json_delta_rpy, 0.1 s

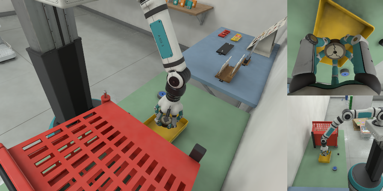R 675 -87 72, 0 0 -100, -71 70 0, 54, tips 0 -35 146, 33 -11 146, 20 28 146, -21 28 146, -33 -11 146. Base. Camera 758 -585 658, -29 68 -67, 88 47 9

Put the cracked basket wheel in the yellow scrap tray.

{"arm": {"position": {"x": 1.5, "y": 0.9, "z": -9.4}, "grip": 0.24, "thumb": {"thumb_x": 0.0, "thumb_y": -0.2, "thumb_z": -1.2}, "index": {"index_x": -0.2, "index_y": 1.2, "index_z": 0.3}, "middle": {"middle_x": -1.3, "middle_y": -0.2, "middle_z": 0.6}, "little": {"little_x": 0.4, "little_y": 1.2, "little_z": -0.4}}}
